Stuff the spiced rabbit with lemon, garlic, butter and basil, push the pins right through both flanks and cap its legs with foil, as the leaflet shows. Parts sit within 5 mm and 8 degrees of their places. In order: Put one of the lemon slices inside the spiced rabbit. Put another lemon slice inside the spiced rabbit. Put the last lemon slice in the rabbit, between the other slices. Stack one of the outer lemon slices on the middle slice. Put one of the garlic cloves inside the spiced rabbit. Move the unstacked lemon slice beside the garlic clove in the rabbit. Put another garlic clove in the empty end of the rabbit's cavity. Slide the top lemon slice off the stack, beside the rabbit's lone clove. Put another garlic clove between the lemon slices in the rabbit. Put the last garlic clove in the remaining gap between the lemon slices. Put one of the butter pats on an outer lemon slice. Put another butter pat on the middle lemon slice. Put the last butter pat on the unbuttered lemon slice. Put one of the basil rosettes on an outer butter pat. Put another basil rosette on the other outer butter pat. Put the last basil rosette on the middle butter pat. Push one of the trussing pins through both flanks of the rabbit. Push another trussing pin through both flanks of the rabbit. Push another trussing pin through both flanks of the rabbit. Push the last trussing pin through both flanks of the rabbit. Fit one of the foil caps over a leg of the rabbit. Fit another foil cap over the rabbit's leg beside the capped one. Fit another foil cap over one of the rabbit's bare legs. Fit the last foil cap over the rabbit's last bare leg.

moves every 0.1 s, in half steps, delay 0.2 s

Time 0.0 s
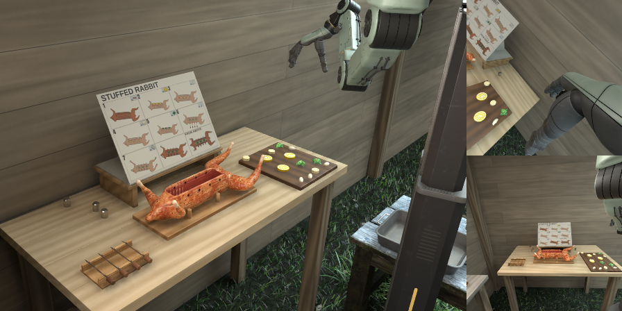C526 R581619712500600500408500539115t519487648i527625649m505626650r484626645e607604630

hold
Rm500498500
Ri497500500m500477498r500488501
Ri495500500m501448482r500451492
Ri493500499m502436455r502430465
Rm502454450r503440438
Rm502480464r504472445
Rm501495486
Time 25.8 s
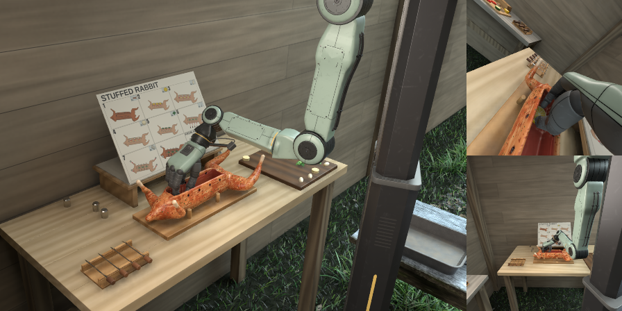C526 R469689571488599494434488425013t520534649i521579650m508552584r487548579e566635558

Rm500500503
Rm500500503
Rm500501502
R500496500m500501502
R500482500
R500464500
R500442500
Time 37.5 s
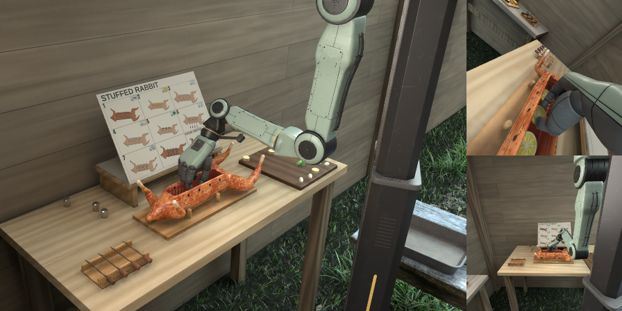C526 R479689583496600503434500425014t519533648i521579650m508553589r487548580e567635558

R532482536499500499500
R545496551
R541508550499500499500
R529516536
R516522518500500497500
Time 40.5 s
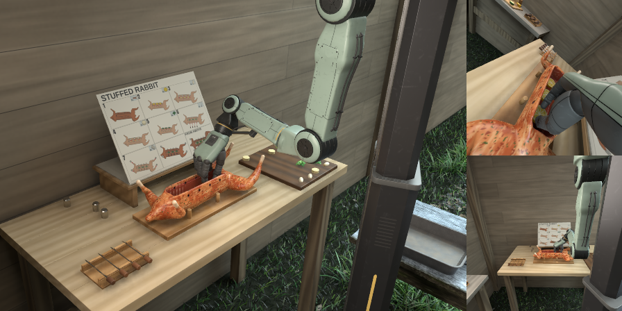C526 R490689596497600502434500425010t519535649i521575650m508553578r487550570e567635559

R468486464
R459492453501500501500
R459498450
R469504463
R481508479500500503500r499500499
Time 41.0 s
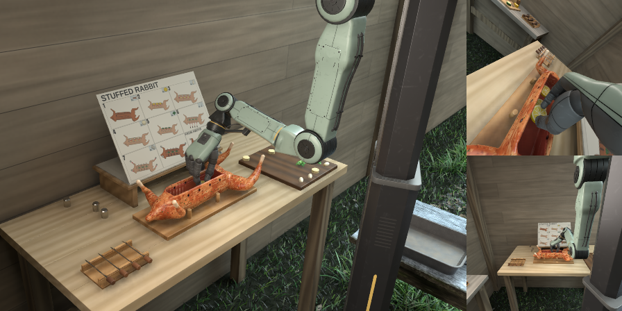C526 R482686586497600503434500425010t519536649i521575650m508554578r487551570e567635558

R493506490t501505499i501495499m500499502r500499501
Rt500501500i500500499m500499506r500498506
Rt500498500i499503500m500499509r500499507
Rt500497500i499504500m500500505r500499507
Rm500500503r500499505
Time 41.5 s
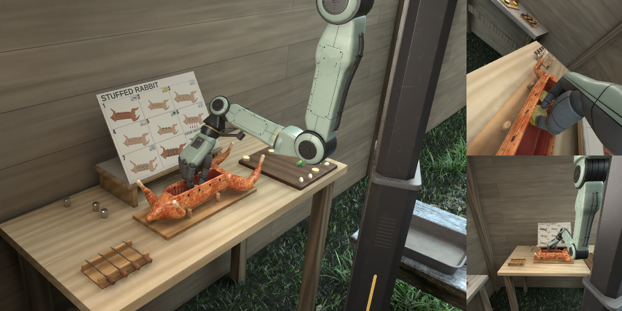C526 R479687583496600503434500425010t519535649i521576650m508552584r487549575e567635558

Rt500499500m500500503
hold
hold
R500484500m499500502
R500464500
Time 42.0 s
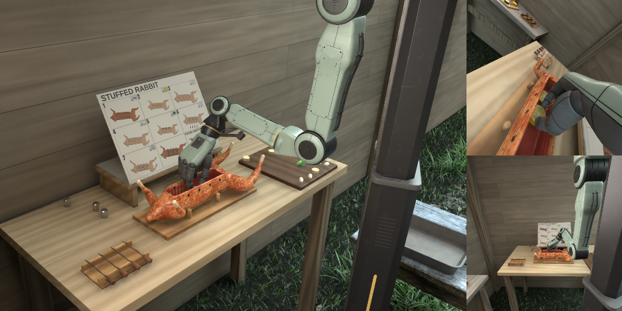C526 R479687583496600503434499425014t519533649i520579650m508552588r487548579e567636558

R500446500500502500500m500500501
R507440504500506500500t500501500i500498500
R533456515499516499500t500503499i500496499m500500499
R560478526499526499500t500501500i500499500m500501500
R582492533500528497500t500502500i500498500
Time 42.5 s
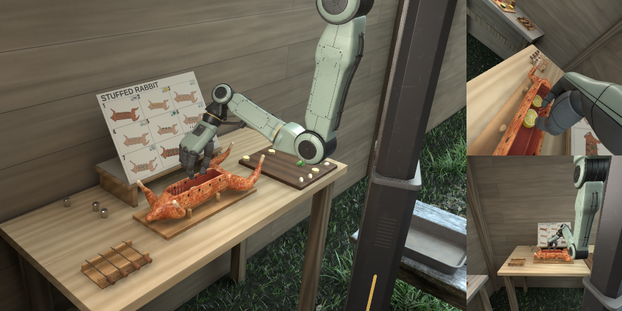C526 R482674585496600503430499429012t519534648i520578650m508552590r487548579e569636557

R593500538500526497500t501505499i501495499m500500497r500501497
R597504539500524497500t500500501i500501500m500499500r500500501
R595504540500522497500t500498500i500502500m500500501r500500501
R592504537500522497500m500500502
R592506537500522497500t500499500
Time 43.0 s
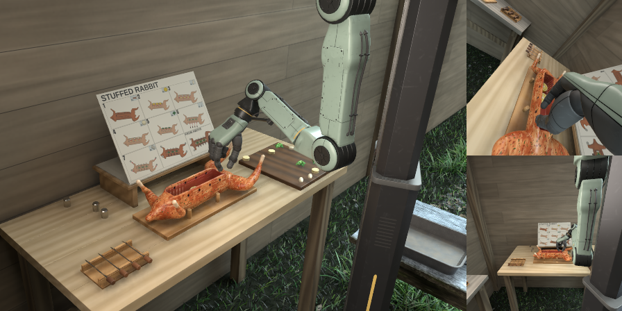C526 R507674595497600503415499448009t520536649i521577650m508552589r487548580e579635544

R590508538500524497500
R587506538501524496500
R585508538501524496500
R583512540501524496500
R585516541498526496500
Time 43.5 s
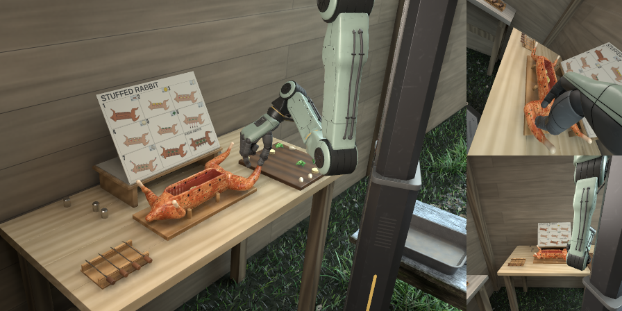C526 R531675605497600503405498469011t519535649i521578650m508553590r487548580e576634535

R586518543498526496500
R585520547500526497500
R586524551501528496500
R585526550500528494500
R581526548498526496500
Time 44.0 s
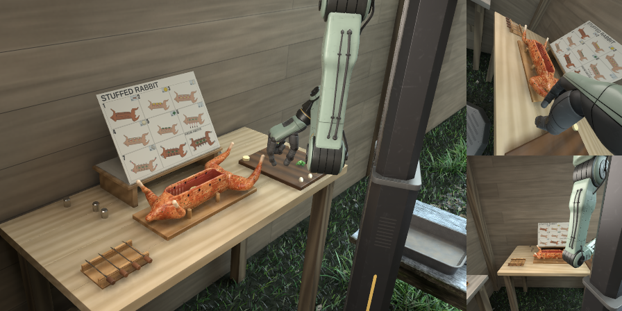C526 R555680618498600502400499494011t519535649i521578650m508553590r487548580e570635540

R569524543500520497500
R555520535500516497500
R536512523500510497500
R514506511500504497500
R503502503
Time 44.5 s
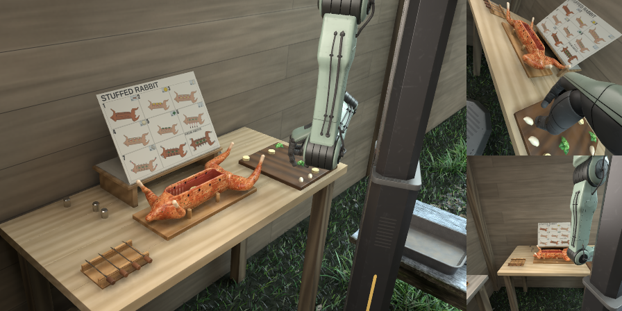C526 R572685628499600501401499512011t519535649i521578650m508553590r487548580e571636549

hold
hold
R498522493
R498544487
R498552487
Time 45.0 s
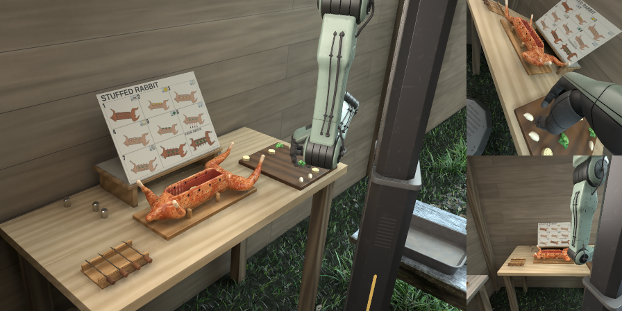C526 R572688627500600501401500512011t519535649i521578650m508553590r487548580e571636549

R498548493
R500536497
R500524500
R500512500
hold
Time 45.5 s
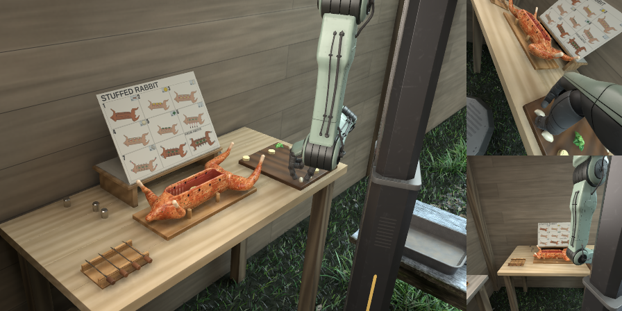C526 R572699626500600501401500512011t519535649i521578650m508553590r487548580e570636547

hold
Rt500503500i500499500
Rt500505500i500497500
hold
Rt500505500i500496500
Rt500504500i500496500
Rt500504500i501496500
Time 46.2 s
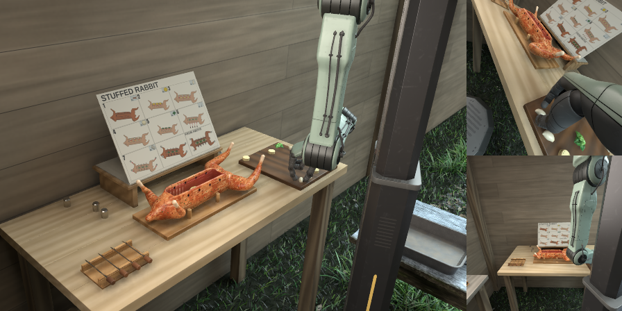C526 R572699626500600501401500512006t520539649i521577650m508552590r487548580e570635547

Rt500504500i501495500
Rt500504500i501494500
Rt500504500i501493500
Rt500501500i500496499
Rt500502499i501495498m500500498r500500498
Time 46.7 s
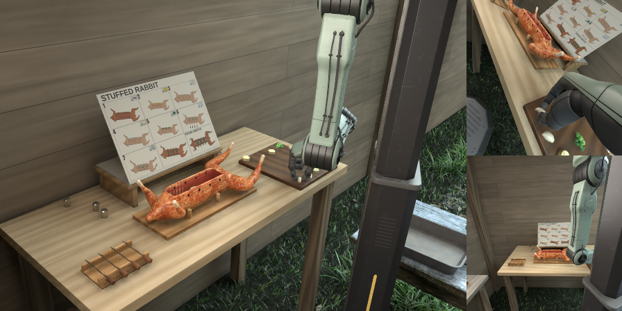C526 R571699626500600502401500512000t520544649i521574651m508552590r487548580e570635547

Rm500500497r500500497
Rm500500496
Rr500501498
hold
hold
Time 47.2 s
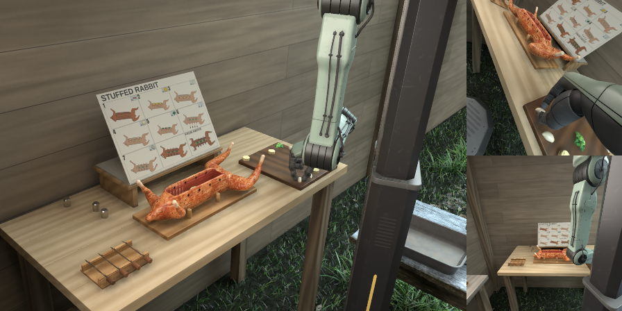C526 R571699626500600501401500512000t520544649i521574651m508553586r487548577e570636547

R501498499500502497500
R501492499500504497500
R500490500500510500500
R497490503500518500500
R495490506500528500500
R492492512500534500500
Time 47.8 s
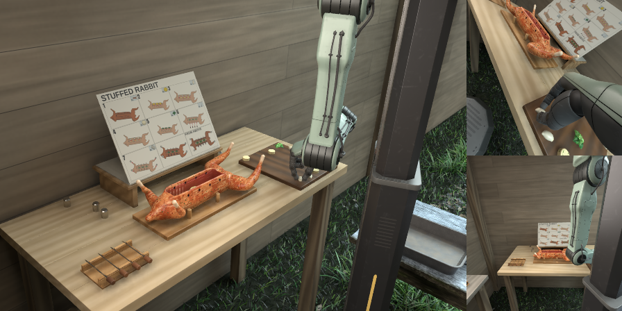C526 R572697626501600501402501518000t519543649i522573650m508553586r487549576e569635545

R489494517500536500500
R485496522500536500500
R482496525503538500500
R481498529503538500500
R480498530501536501500
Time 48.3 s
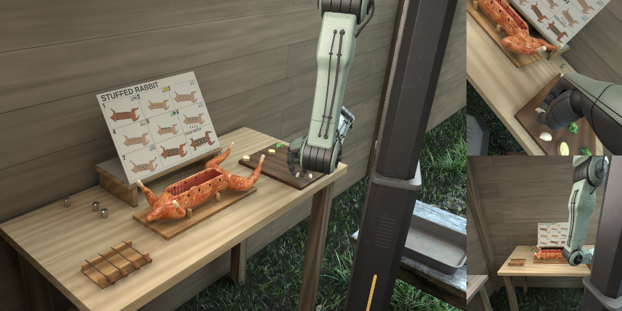C526 R569696630501600500413501549000t519543649i522573650m508553586r487549576e567634538

R478500535501536501500
R477500536501538499500
R476500535501538499500
R476500535503538500500
R477498536503536500500
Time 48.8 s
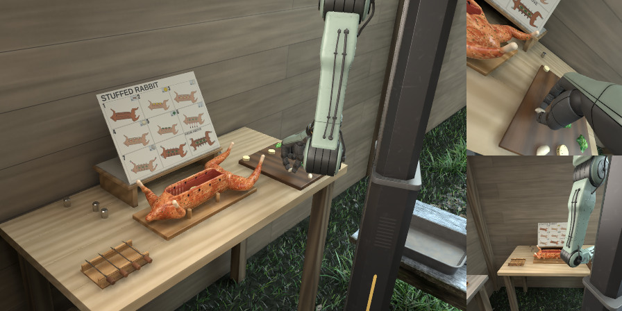C526 R563695639502600499436502577000t519543649i522573650m508553586r487549576e570634535

R476498538503536500500
R476498538503538500500
R474498536501538501500
R474498536500536500500
R477498536500536500500
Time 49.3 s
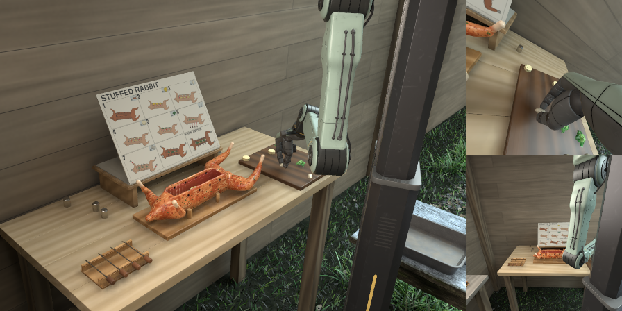C526 R556695650502600500467501594000t519543649i522573650m508553586r487549576e574634538

R477496536501538499500
R476496535501538499500
R474496536501536501500
R477496536501536501500
R478496535500538500500
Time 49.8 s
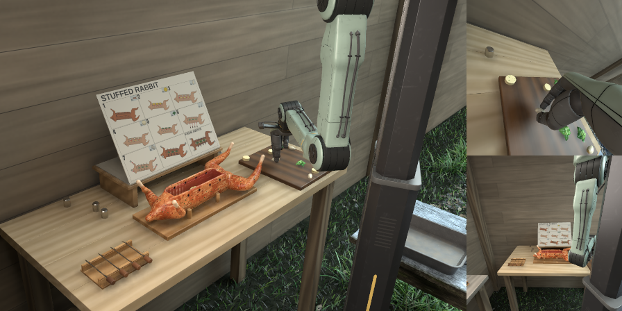C526 R549694660502600499502501600000t519543649i522573650m508553586r487549576e574636548

R478496532500538500500
R481496529500536500500
R482500525500536500500
R485502522500536500500
R489504517499536499500
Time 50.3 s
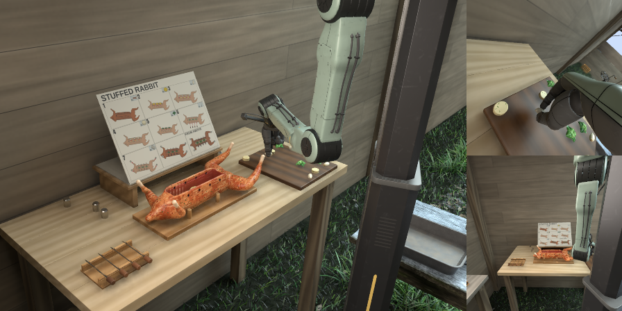C526 R544694668501600499537501593000t519543649i522573650m508553586r487549576e569635561

R492508512499534499500
R495512506500528500500
R497514503500520500500
R499516501
R500518500500502500500t501502499i500498499m500500499r500500499
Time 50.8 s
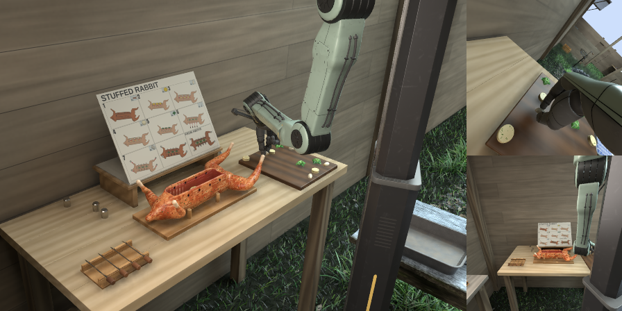C526 R541696672501600498564501577000t519543649i522573650m508553586r487549576e564634570

R501514499t500501500i500499500m500500499r500500499
Rt500499500i500501500m500500501r500500501
Rm500500501r500500501
Rt500499500i500502500
Rt500499500i500502500
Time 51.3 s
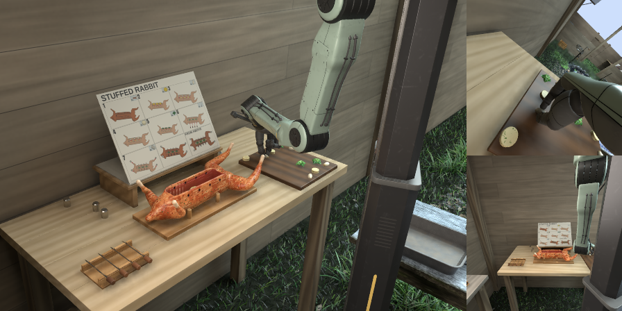C526 R541699672501600499566501575002t519542649i522573650m508553586r487549576e564634571

Rt500497500i499505500
Rt500492499i499508500m500500501r500500501
Rt500492499i498508500m500500502r500499502
Rt500494500i498507501m500500502r500499502
Rt500499501m500500502r500499502
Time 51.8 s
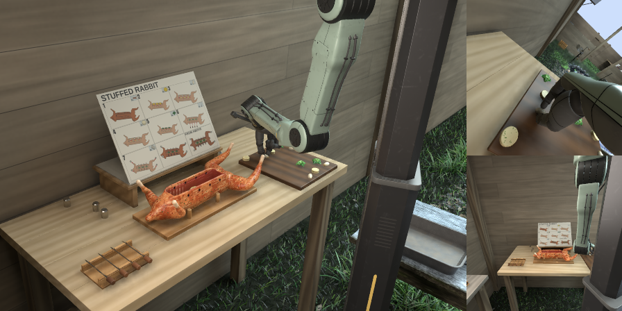C526 R541699672501600499566501575009t519537648i521577650m508553586r487549577e564634571

hold
Rt500502500m500500501r500500501
Ri499501500
hold
R500500500i500501500
R497494503
R495484506501500501500i499500500
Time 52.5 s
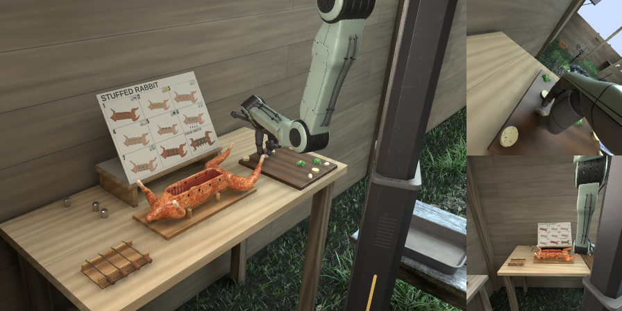C526 R541699672501600499566501575012t519535649i520581650m508553589r487548579e564634571

R493478507i500497500
R495482506501496501500t500499500i500498500
R496490504501474501500t500502499i500497499
R499496501500448500500t500499500i500498500
R501498499500438500500
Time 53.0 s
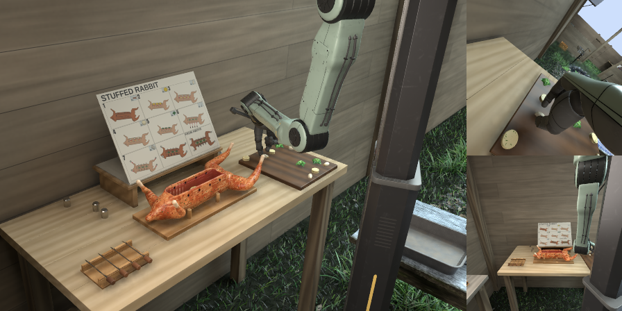C526 R540695674500600500559500581012t519535649i520579650m508553589r487548579e564634570

R501498499501440501500
R501500499501446501500
R500500500501448501500
R501500501501448501500
R501500501501450501500
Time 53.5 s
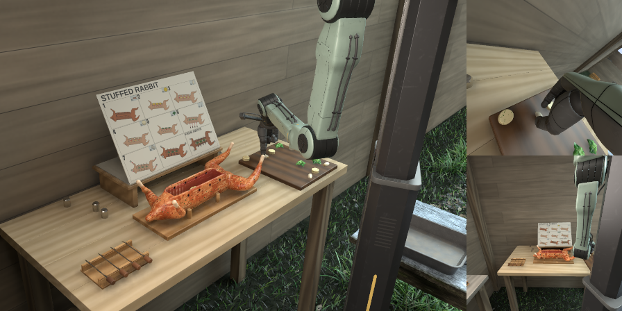C526 R540695673500600499508501600012t519534649i520578650m508553589r487548579e570635562

R500500500501452501500
R500500500500452500500
R501500501500450500500
R501500501500448500500
R501500499499448501500
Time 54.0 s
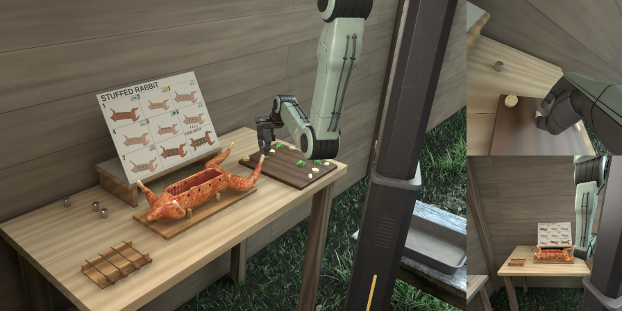C526 R540695673500600500461500592012t519534649i520578650m508553589r487548579e571635563

R501500499499448501500
R501498501500446500500
R500500500500440500500
R500500500499434501500
R501500501497430500500
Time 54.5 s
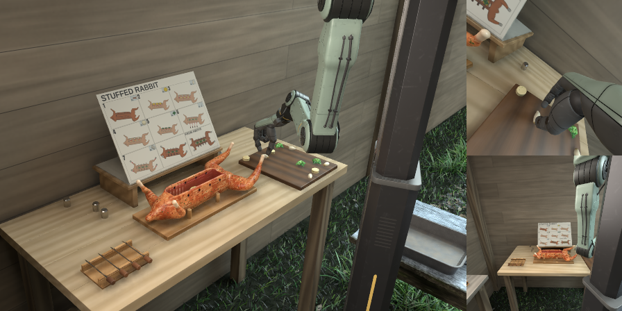C526 R540695673500600501420500560012t519534649i520578650m508553589r487548579e572634573

R501500501497424500500
R500500500497418500500
R500500500499414499500
R500500500499412499500
R500498500499410499500
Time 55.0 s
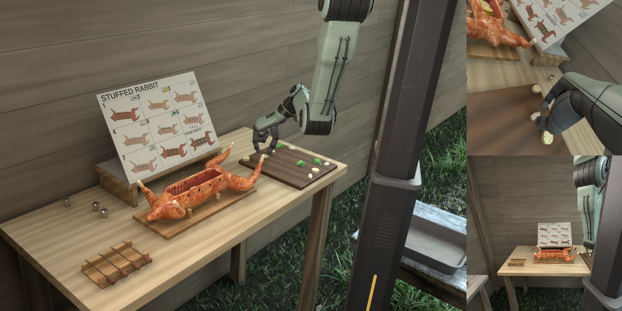C526 R540695673500600501401500489012t519534649i520578650m508553589r487548579e572626596

R500498500499410499500
R500498500499418499500
R499498499497448497500
R500498497497482497500
hold
